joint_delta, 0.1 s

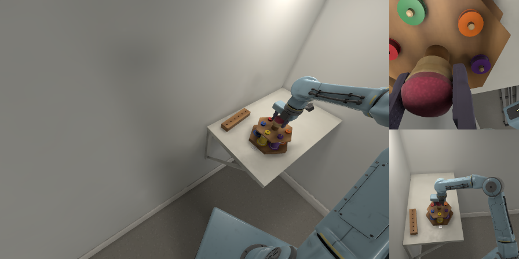R joints 27 47 54 90 160 -76 95, 611 51 140, 1 0 -100, -60 -80 0, 46. Torso joints 521. Base. Camera 10 218 655, 59 28 -76, 43 -90 0

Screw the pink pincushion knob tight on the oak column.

R469466443514542538727495 B500500500
